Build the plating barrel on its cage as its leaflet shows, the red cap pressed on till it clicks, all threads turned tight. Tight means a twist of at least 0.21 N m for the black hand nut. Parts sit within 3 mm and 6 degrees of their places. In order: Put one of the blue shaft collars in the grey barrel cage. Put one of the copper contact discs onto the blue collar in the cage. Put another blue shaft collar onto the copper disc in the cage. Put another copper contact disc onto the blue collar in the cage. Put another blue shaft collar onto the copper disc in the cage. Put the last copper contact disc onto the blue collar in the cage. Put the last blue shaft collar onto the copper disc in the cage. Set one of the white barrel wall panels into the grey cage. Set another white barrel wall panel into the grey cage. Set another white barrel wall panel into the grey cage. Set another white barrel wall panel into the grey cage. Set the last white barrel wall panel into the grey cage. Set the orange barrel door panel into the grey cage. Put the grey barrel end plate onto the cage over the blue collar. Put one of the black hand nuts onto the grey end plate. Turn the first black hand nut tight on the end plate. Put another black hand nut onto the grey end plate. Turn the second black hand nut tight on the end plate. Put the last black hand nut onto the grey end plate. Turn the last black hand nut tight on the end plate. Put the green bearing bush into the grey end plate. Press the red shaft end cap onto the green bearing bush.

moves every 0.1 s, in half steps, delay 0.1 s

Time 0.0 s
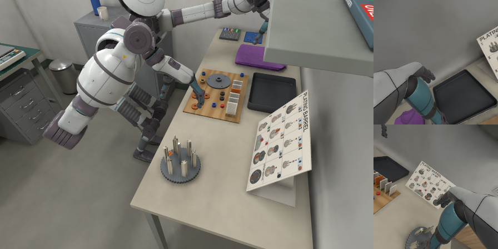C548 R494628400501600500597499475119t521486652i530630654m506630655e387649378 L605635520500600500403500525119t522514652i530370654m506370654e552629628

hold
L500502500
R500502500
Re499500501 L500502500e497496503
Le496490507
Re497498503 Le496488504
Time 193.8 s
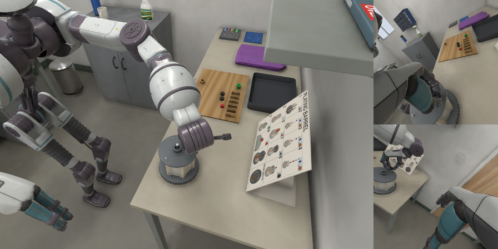C548 R413628297501600500597499475119t521486652i530630654m506630655e302647284 L505670376501600503527502404015t522459653i534425654m508422654e456595440

L506508500
L501506499
L500506500
L500506500
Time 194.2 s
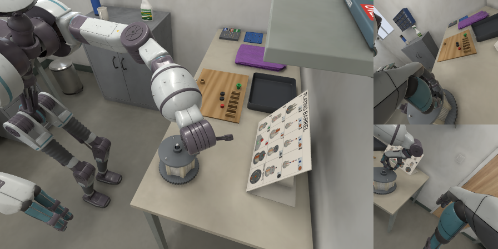C548 R413628297501600500597499475119t521486652i530630654m506630655e302647284 L506672375501600503527502404015t522459653i534425654m508422654e456596440

L500506500
L500506500t502468487i496517494
L500506500
hold
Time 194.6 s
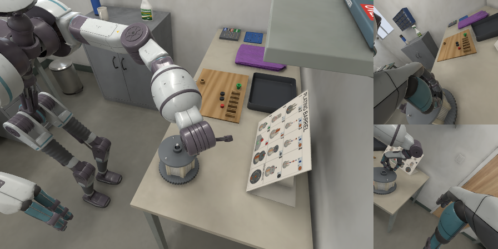C548 R413628297501600500597499475119t521486652i530630654m506630655e302647284 L506673375501600503527502404015t521459653i534425654m507422654e456597440

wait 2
L500502500
L500506500
L500508500
L500506500
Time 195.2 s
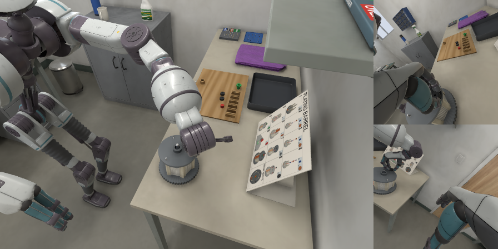C548 R413628297501600500597499475119t521486652i530630654m506630655e302647284 L506674376501600503527502404015t521459653i534425654m507422654e456598440

L500504500
hold
hold
L500504500497512503500e508508517
L499504501494528503500e520510537
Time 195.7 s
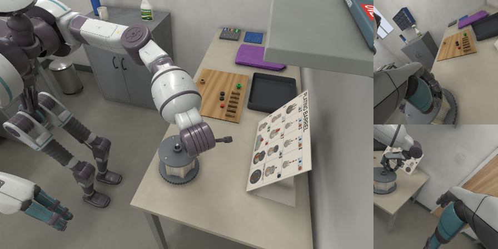C548 R413628297501600500597499475119t521486652i530630654m506630655e302647284 L506674376501600502524502403015t521459653i534425654m507422654e456598441

L499506501494546503500e524510547
L500506500499564501500e524516555
L500504500500582500500e528514568
L500504500500594500500
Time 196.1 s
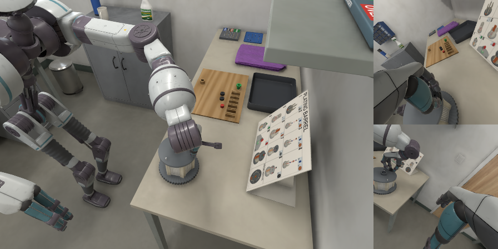C548 R413628297501600500597499475119t521486652i530630654m506630655e302647284 L506674375500600501478501402015t521460653i533425654m507422654e462600452

L500504503499600501500
L500504503499602501500
L501504504497602500500
L501504504497602500500e519466602
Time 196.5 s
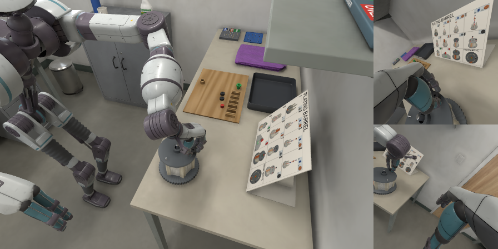C548 R413628297501600500597499475119t521486652i530630654m506630655e302647284 L505674375500600501418501443015t521460653i533426654m507423654e467594470

L503504506499602501500
L504504504499602501500e512486606
L504504504499602501500e508494605
L504504504499600501500e504500600
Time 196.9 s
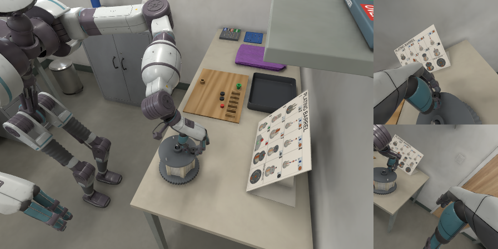C548 R413628297501600500597499475119t521486652i530630654m506630655e302647284 L505674376500600501401500515015t521460653i533426654m507423653e469590491

L506504506497594500500e501506586
L507504504496586501500e498504569
L507504504497576503500
L507504501499566501500
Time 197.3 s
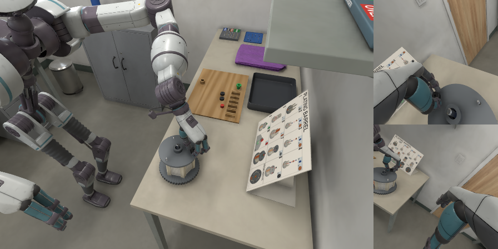C548 R413628297501600500597499475119t521486652i530630654m506630655e302647284 L505674376500600501430500571015t521461653i533426654m507423653e469590505

L507504501497560500500
L507504501497558500500
L506504500499558501500
L506504500499556501500
